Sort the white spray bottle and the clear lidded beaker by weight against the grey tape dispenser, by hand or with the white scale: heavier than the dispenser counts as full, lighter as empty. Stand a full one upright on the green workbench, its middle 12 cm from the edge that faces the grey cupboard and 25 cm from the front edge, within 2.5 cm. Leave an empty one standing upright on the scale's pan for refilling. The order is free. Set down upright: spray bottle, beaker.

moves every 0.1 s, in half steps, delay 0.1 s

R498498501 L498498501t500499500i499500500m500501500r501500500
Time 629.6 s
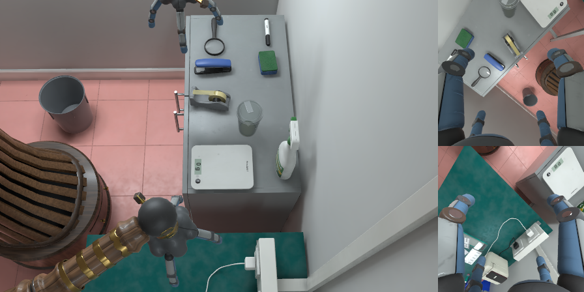C566 R470795313506600506600494496195t500390679i609500679m500609679r391500679e373744264 L474781485507600493497493400196t500610679i610500679m500390679r390500679e384728549

R494498491499502498500 L497506497499498498500t500494500i494500500m500506500r506500500
R491500478498504494500 L497520493498496494500t500488500i488500500m500512500r512500500
R486502458498508490500 L497534486493492488500t500489500i488500500m500512500r512500500
R479504442498512484500 L496546480491486482500t500491500i489500500m500511500r511500500
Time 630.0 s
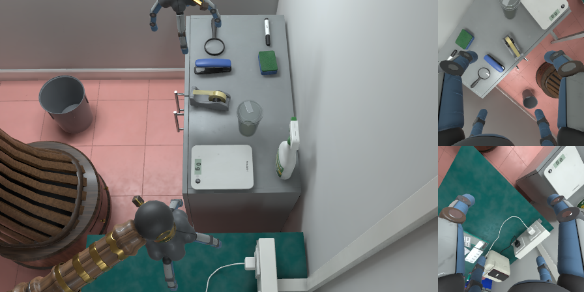C566 R470795309509599505599491494195t500390679i609500679m500609679r391500679e371745262 L474784484510599492500492400181t500600679i600500679m500400679r400500679e384730550

R474504429496518478500e429514455 L496554478490484480500t500495500i489500500m500511500r511500500
R474504422495520476500e422516455 L496552478487484479500t500495500i489500500m500511500r511500500
R474504422494522474500e422520460 L496550480487482477500t500494500i489500500m500511500r511500500
R475506426495522472500e421526464 L497548482487482477500t500493500i489500500m500511500r511500500
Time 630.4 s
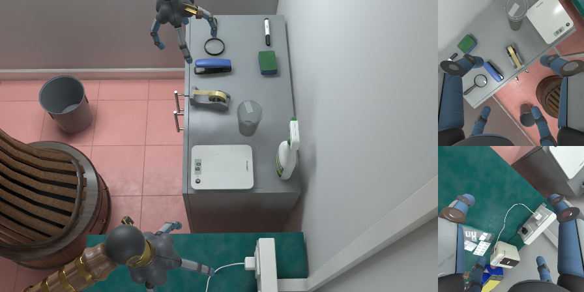C566 R465797291528596498594472479195t500390679i609500679m500609679r391500679e351749251 L475797478528595486512482402157t500591679i585500679m500415679r415500679e378740558

R477506430493522472500e424528470 L497548482487484477500t500492500i489500500m500511500r511500500e489532511
R477504432494522474500e430530474 L497544482487484477500t500492500i495500500m500505500r505500500e480554521
R478506433494522474500e432532480 L497544482487484477500t500491500i495500500m500505500r505500500e480568521
R479506435493522472500e433534483 L497546482487482477500t500491500i496500500m500504500r504500500e490542508
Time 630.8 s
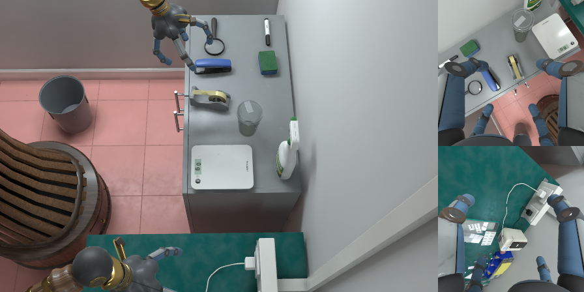C566 R461798277543590490584456467195t500390679i609500679m500609679r391500679e338753246 L475805474543589483519472406139t500582679i576500679m500424679r424500679e374747562

R478506438493522472500e432540486 L497546482489482477500t500502500i498500500m500502500r502500500e485562510
R476506434493522472500e436544491 L497546482489484477500t500495500i486500499m500514499r514500499e484584508
R478506433493522472500e439548494 L500550483487484477500t500499500i499500500m500501500r501500500e486586501
R477506432493522472500e439550498 L503550481487482477500t500496500
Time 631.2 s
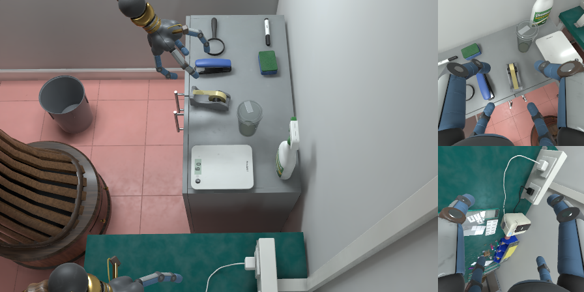C566 R457799260559577476564437456195t500390679i609500679m500609679r391500679e319764242 L476817469561577482526459413123t500575679i567500679m500433679r433500679e369765565

R476508428494522474500e445554502 L508554482489482477500t500497500i499500500m500501500r501500500
R475508422494522474500e446558506 L512558482489482477500i503500500m500497500r497500500
R477508425495520476500e452556508 L520558486490484480500i502500500m500498500
R479504435495516481500e461548509 L526554490492488486500
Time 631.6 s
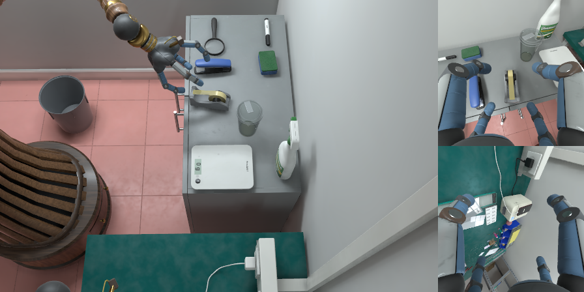C566 R453801245567565464545426450195t500390679i609500679m500609679r391500679e309773242 L479827466573566484529448420124t500573679i570500679m500430679r430500679e368781563

R485502450496512484500e473536508 L525542492496494491500
R489502468496508491500 L520528496
R492500484498504494500 L511514500
L503506503
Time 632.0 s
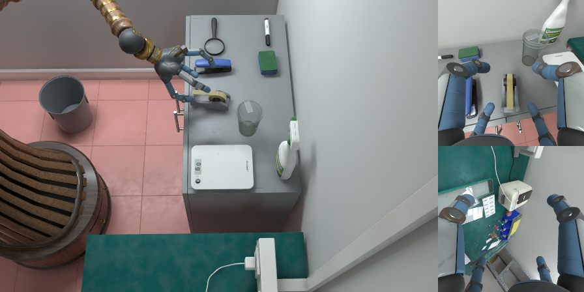C566 R451802234570557458534421449195t500390679i609500679m500609679r391500679e301782244 L485835464577562485530445422125t500573679i572500679m500428679r427500679e368793558

hold
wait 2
R498498501
R498496501
R496494501 L495498504
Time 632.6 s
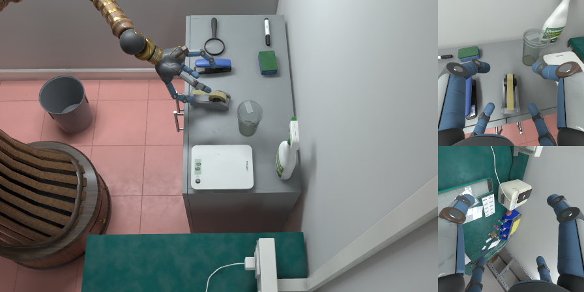C566 R451802234570557457534421449195t500390679i609500679m500609679r391500679e301782244 L485835464577562485530445422125t500573679i572500679m500428679r427500679e368793558

hold
hold
hold
L506510500t500497500i497500500m500503500r503500500
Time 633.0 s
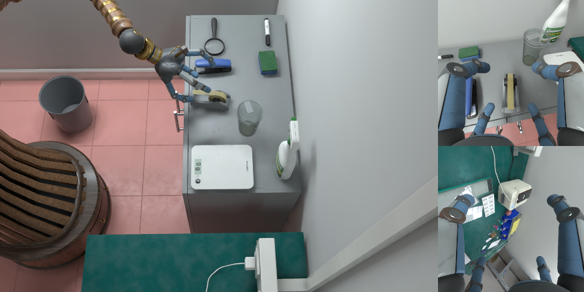C566 R450801234570557457534421449195t500390679i609500679m500609679r391500679e300782244 L484835464577562485530445422125t500573679i572500679m500428679r427500679e368793558

L514524499t500491500i491500500m500509500r509500500
L523542498499498498500t500488500i488500500m500512500r512500500
L530554499t500493499i490500499m500510499r510500499
L533558496t500499500i499500500m500501500r501500500
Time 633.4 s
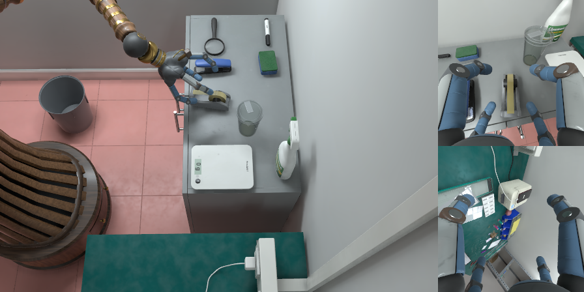C566 R450801234570557457534421449195t500390679i609500679m500609679r391500679e301782244 L489842463577562486530444423106t500563679i563500679m500437679r436500679e369798554

L531552496500500500500t500497500i497500500m500503500r503500500e518518474
L523542498t500488498i484500497m500516497r516500497
L514530499t500498500i499500500m500501500r502500500
L509522501
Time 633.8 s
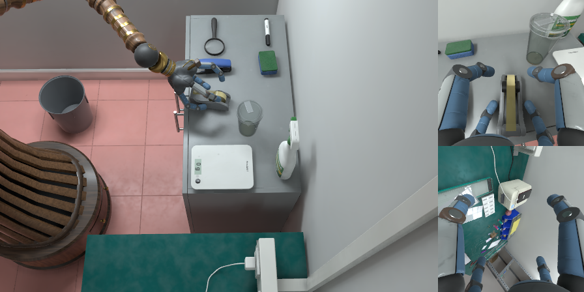C566 R450801234570557457534421449195t500390679i609500679m500609679r391500679e300782244 L495852463577562486530445422096t500558679i557500678m500443678r442500678e371801551

L506516500m499492502r492500502
L504508500
R499498503 Li501500500m500499500r499500500
hold
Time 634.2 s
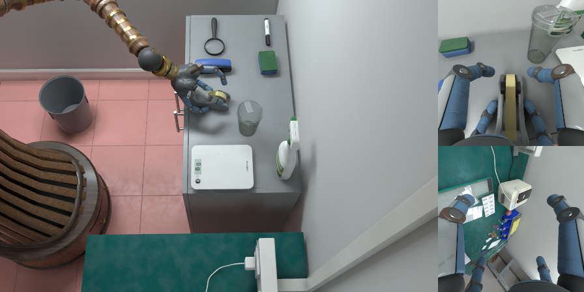C566 R450801234570557457534421449195t500390679i609500679m500609679r391500679e300782244 L497856462577562486530445423101t500560679i560500679m500439679r440500679e372803549

hold
Lt500497500i497500500m500503500r503500500
Lt500495500i495500500m500505500r505500500
Lt500495500m500505500r505500500
Lt500495500i495500500m500505500r505500500
Lt500495500i495500500m500505500r505500500
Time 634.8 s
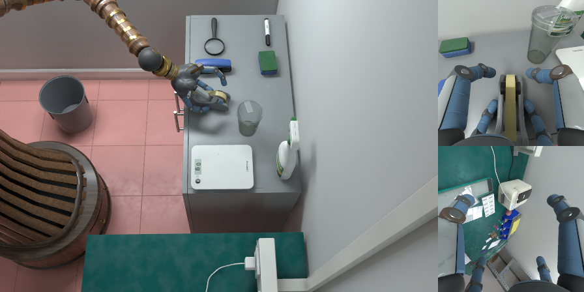C566 R450802234570557457534421449195t500390679i609500679m500609679r391500679e301782244 L497856462577562486530444423092t500555679i556500679m500444679r444500679e372803549

Lt500495500i495500500m500505500r505500500
Lt500495500i495500500m500500499r505500500
Lt500495500i495500500m500499500r500499500
Lt500495500i495500500r499500500
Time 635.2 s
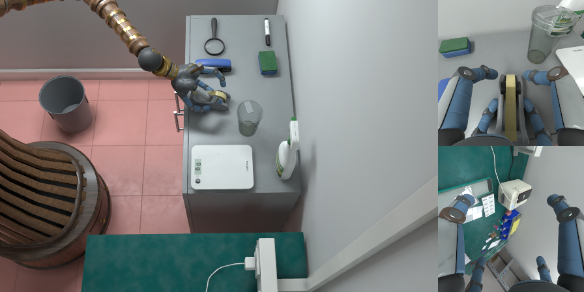C566 R450802234570557457534421449195t500390679i609500679m500609679r391500679e301782244 L497856462577562486530445423083t500548679i550500679m500446679r448500679e372803549

Lt500495500i495500500
Lt500495500i495500500
L499500503t500495500i496500500
Lt500495500i496500500
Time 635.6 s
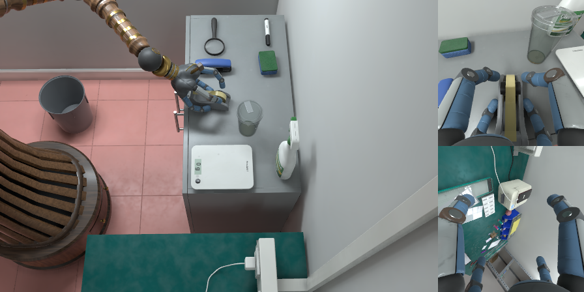C566 R450802234570557457534421449195t500390679i609500679m500609679r391500679e301782244 L497856462577562486530444423078t500542679i544500679m500445679r447500679e372803549

Lt500495500i496500500r501500500
Lt500495500i496500500
Lt500495500i495500500
Lt500495500i495500500
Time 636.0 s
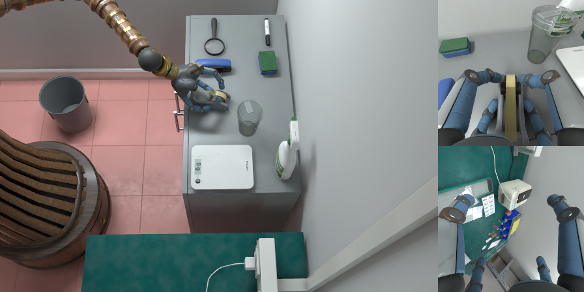C566 R450802234570557457534421449195t500390679i609500679m500609679r391500679e301782244 L497856462577562486530444423071t500536679i540500679m500445679r447500679e372803549

Lt500495500i495500500
Lt500495500i495500500
Lt500495500i495500500
Lt500495500i495500500
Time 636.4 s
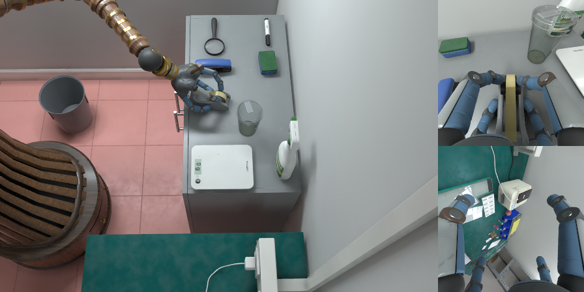C566 R450802234570557457534421449195t500390679i609500679m500609679r391500679e301782244 L497856462577562486530444423066t500530679i534500679m500445679r447500679e372803549

Lt500495500i495500500
Lt500495500i495500500
Lt500494500i495500500
Lt500500499i495500500
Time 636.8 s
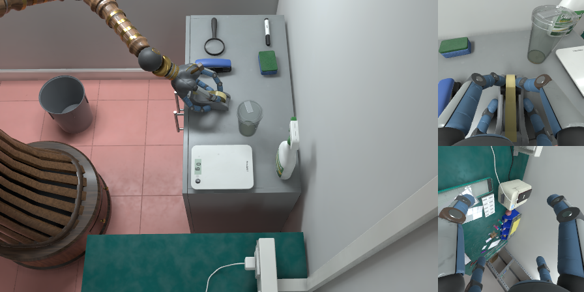C566 R450802234570557457534421449195t500390679i609500679m500609679r391500679e301782244 L497856462577562486530444423060t500524680i528500679m500445679r447500679e372803549

Lt500498498i498500499m500502499r502500499
Lt500488493i485500492m500517495r517500495
Lt500478488i473501483m500532489r531499488
Lt500472483i464501476m499539484r539499483
Lt500474484m497536485r535497485
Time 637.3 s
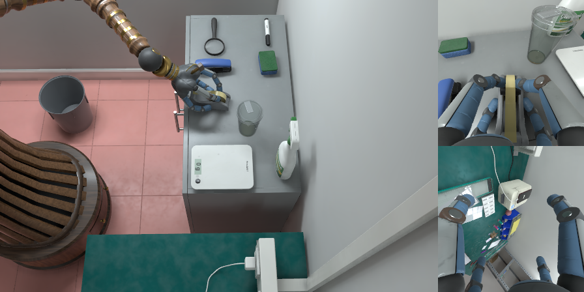C566 R451802234570557457534421449195t500390679i609500679m500609679r391500679e301782244 L497856462578562486530444422053t500521678i525499678m502449678r452502678e372803549

Li465502476r533496486
Li465503476
L495496504r531494487
L495488504
L494478502i466504477
